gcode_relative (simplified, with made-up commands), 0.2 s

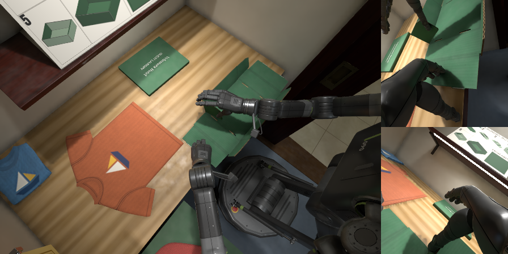R 509 59 110, 56 26 -79, 71 34 61, 96, tips 15 -12 123, 21 106 124, 4 106 125, -13 107 122, -28 104 102. L 408 207 17, 1 0 -100, -53 85 -1, 94, tips 15 7 124, 21 -101 126, 4 -101 125, -13 -102 122, -27 -100 105. Base. Camera 368 413 857, 19 -31 -93, -76 -64 6

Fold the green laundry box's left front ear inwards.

T1 G91 G1 X-15.6 Y10.6 Z11.6
T2 G91 G1 X0.2 Y0.3 Z-0.2 A0.0 B0.0 C0.0 S92.1
